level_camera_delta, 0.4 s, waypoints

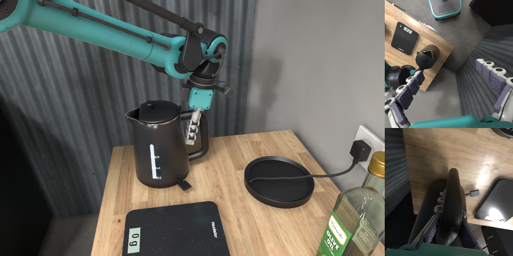R -19 425 613, -20 98 -3, 12 0 -99, 1. L -267 55 666, 0 100 0, -79 0 61, 116. Camera 531, -2 54 84, 100 3 0

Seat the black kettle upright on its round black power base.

R500449500500500502499 L499500500500500500500
